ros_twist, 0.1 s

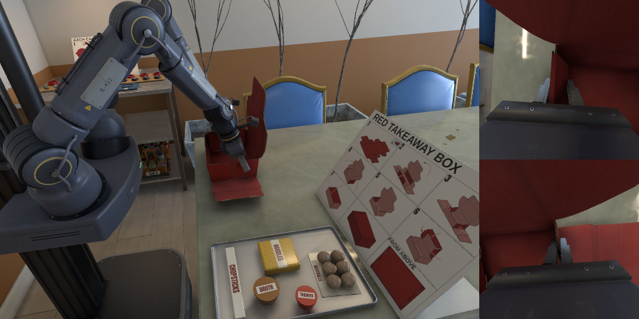R 527 15 53, 33 -1 -94, -2 -100 0, 6. L 515 235 32, 43 -3 -90, -1 -100 3, 32. Base. Camera 421 -770 571, 9 85 -52, 99 -14 -5

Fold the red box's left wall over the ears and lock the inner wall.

right_twist: {linear: {x: 0.000, y: 0.003, z: 0.000}, angular: {x: 0.00, y: 0.00, z: 0.00}}
right_gripper: {position: 0.020}
left_twist: {linear: {x: 0.003, y: 0.005, z: -0.004}, angular: {x: -0.01, y: 0.06, z: 0.02}}
left_gripper: {position: 0.022}
cmd_vel: {linear: {x: 0.000, y: 0.000}, angular: {z: 0.00}}
